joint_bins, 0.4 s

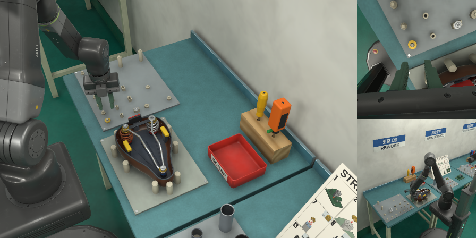R joints -49 39 113 0 28 -22, 344 227 101, 0 0 -100, 95 -33 0, 28. Torso joints 528. Base. Camera 145 -737 1002, 31 63 -72, 89 -45 -1

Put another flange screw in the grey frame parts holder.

164 100 143 129 141 55 65 128 128 128 128
